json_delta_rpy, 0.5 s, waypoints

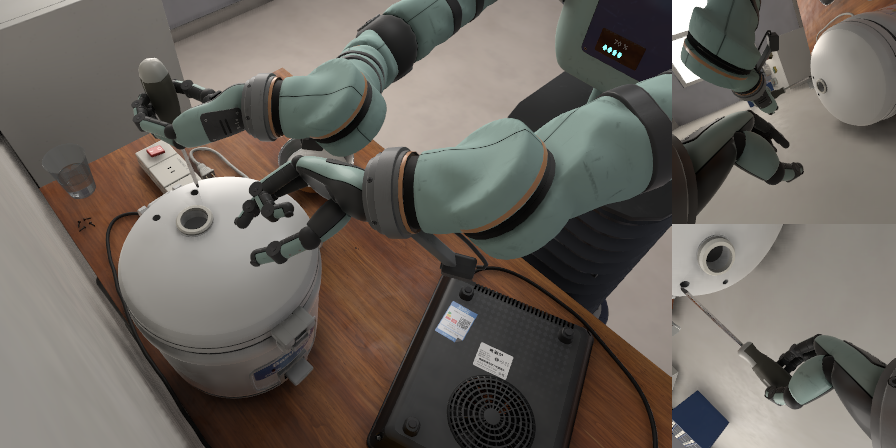R 689 -270 412, 7 -99 -8, 99 8 -10, 23, tips 13 20 104, 20 57 105, 5 56 105. L 723 -46 427, 85 -25 -47, 28 96 0, 15, tips 13 -20 104, 13 -59 105, 5 -37 62. Camera 834 185 778, -39 -45 -80, -76 65 1

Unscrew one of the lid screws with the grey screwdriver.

{"right": {"position": {"x": 0.2, "y": 0.1, "z": 0.1}, "rotation": {"roll": -0.6, "pitch": -2.5, "yaw": 0.0}, "grip": 0.11, "thumb": {"thumb_x": 1.5, "thumb_y": 16.3, "thumb_z": -4.3}, "index": {"index_x": -0.9, "index_y": -8.9, "index_z": -2.8}, "middle": {"middle_x": -0.3, "middle_y": -8.1, "middle_z": -2.9}}, "left": {"position": {"x": 0.3, "y": 0.3, "z": -0.5}, "rotation": {"roll": -0.1, "pitch": -0.1, "yaw": 0.1}, "grip": 0.20, "thumb": {"thumb_x": 0.2, "thumb_y": 0.7, "thumb_z": 0.1}, "index": {"index_x": -0.2, "index_y": -0.2, "index_z": 0.0}, "middle": {"middle_x": -0.1, "middle_y": 0.6, "middle_z": -0.5}}}
